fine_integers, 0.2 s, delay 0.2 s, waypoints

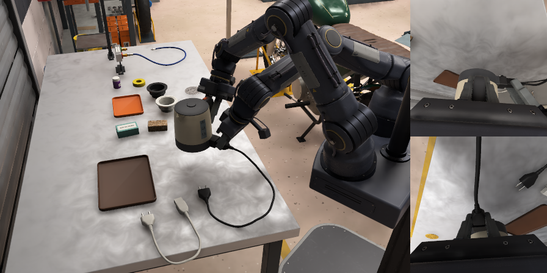R 365 366 955, 43 3 -90, -10 99 -1, 26. L 472 320 976, -9 58 -81, -99 -10 3, 20. Camera -242 1110 1661, 55 -60 -58, -74 -67 -2
36526,36558,95546,-1415,26956,130,2589,47151,32023,97632,-19706,17957,6692,2000

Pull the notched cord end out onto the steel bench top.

33419,35949,95491,-2394,27489,248,0,47889,32113,97789,-19190,17998,6359,21
